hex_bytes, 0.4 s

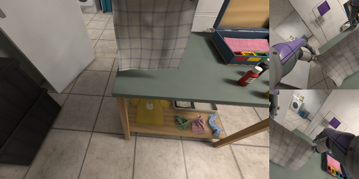R 149 81 371, 1 97 26, 3 -26 97, 0, tips 15 48 123, 21 62 125, 4 62 125, -12 56 121. L -50 80 389, 4 97 25, -13 26 -96, 0, tips 15 -49 124, 21 -60 126, 4 -59 125, -12 -52 120. Base. Head 5 52. Camera 395, 0 79 62, 100 0 0

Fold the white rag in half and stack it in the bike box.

80187E66C8848007FDFFF8008008008008008008008008008008008007FD78566D77580A806FFF800800800800800800800800800800800800800800800800800
